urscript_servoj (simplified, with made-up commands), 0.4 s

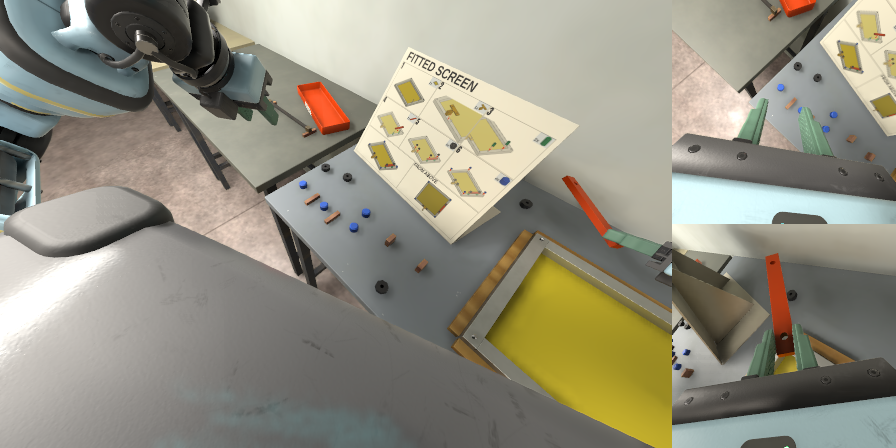R joints 67 71 -53 95 -76 30 -13, 600 -379 129, 71 50 -50, 41 -87 -28, 22. L joints 106 68 -57 134 -107 101 68, 445 318 292, 57 10 -81, 16 -99 -1, 40. Torso joints 453. Base. Head 25 55. Camera 152 30 507, 52 24 -82, 42 -91 0
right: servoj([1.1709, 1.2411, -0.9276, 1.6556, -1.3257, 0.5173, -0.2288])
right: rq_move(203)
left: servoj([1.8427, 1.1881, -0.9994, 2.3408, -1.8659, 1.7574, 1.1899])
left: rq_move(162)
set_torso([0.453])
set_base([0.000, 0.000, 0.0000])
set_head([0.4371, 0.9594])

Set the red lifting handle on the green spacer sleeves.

right: servoj([1.1725, 1.2383, -0.9279, 1.6529, -1.3276, 0.5180, -0.2282])
right: rq_move(254)
left: servoj([1.8413, 1.1898, -0.9995, 2.3405, -1.8673, 1.7547, 1.1884])
set_base([-0.074, 0.034, -0.2285])
